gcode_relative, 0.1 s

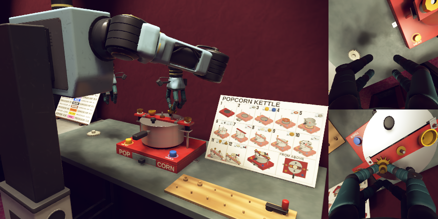R 480 -127 1047, 0 1 -100, 50 87 0, 11, tips 19 -14 130, 19 13 130, -19 5 127, -19 -7 127. L 406 217 1052, 0 1 -100, -50 -86 -1, 41, tips 18 28 131, 19 -29 131, -19 -28 131, -19 28 131. Base. Camera -400 -687 1301, 79 56 -25, 57 -82 -1

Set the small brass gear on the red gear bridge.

T1 G91 G1 X-0.2 Y0.2 Z-2.4 A0.0 B0.0 C0.1 S0.0
T2 G91 G1 X0.0 Y0.0 Z0.0 A0.0 B0.0 C0.0 S40.4
